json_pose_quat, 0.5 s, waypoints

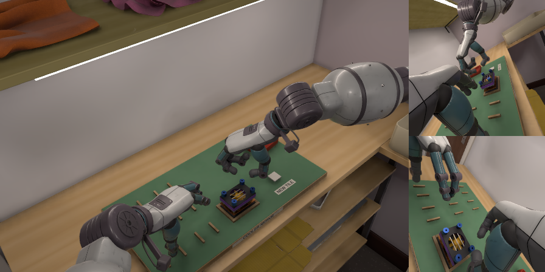R 624 -36 100, 0 0 -100, 83 56 0, 16, tips 24 31 133, 26 81 135, 8 55 93. L 596 173 95, 11 -32 -94, -30 89 -34, 115, tips 23 9 153, 34 -129 154, 9 -123 155. Base. Camera 135 471 799, 61 -48 -63, -64 -77 -3
{"right": {"position": [0.624, -0.036, 0.100], "rotation": [0.001, 0.470, 0.883, 0.000], "gripper": 0.016, "thumb": [0.024, 0.031, 0.133], "index": [0.026, 0.081, 0.135], "middle": [0.008, 0.055, 0.093]}, "left": {"position": [0.596, 0.173, 0.095], "rotation": [0.029, -0.160, 0.972, -0.169], "gripper": 0.115, "thumb": [0.023, 0.009, 0.153], "index": [0.034, -0.129, 0.154], "middle": [0.009, -0.123, 0.155]}, "base": [0.000, 0.000, 0.000]}

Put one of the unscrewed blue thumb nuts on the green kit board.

{"right": {"position": [0.624, -0.036, 0.082], "gripper": 0.012, "thumb": [0.024, 0.033, 0.133], "index": [0.026, 0.078, 0.135]}, "left": {"gripper": 0.096, "thumb": [0.021, -0.002, 0.154], "index": [0.033, -0.115, 0.155], "middle": [0.009, -0.114, 0.155]}}
